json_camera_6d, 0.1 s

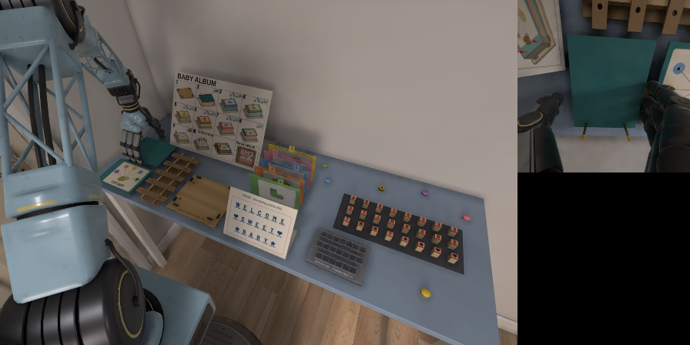R -459 -111 1100, 3 70 71, -43 65 -63, 141, tips 0 -83 176, 30 81 179, 0 81 179, -30 81 179. Base. Camera 1540, -4 -68 -73
{"arm": {"position": [-0.459, -0.111, 1.100], "rotation": [0.904, 0.282, -0.322, -0.426, 0.654, -0.625], "gripper": 0.141, "thumb": [0.000, -0.083, 0.176], "index": [0.030, 0.081, 0.179], "middle": [0.000, 0.081, 0.179], "ring": [-0.030, 0.081, 0.179]}, "base": [0.000, 0.000, 0.000]}

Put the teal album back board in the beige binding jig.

{"arm": {"position": [-0.459, -0.108, 1.099], "rotation": [0.904, 0.282, -0.321, -0.426, 0.654, -0.625], "gripper": 0.141, "thumb": [0.000, -0.083, 0.177], "index": [0.030, 0.081, 0.178], "middle": [0.000, 0.081, 0.178], "ring": [-0.030, 0.081, 0.178]}, "base": [0.000, 0.000, 0.000]}
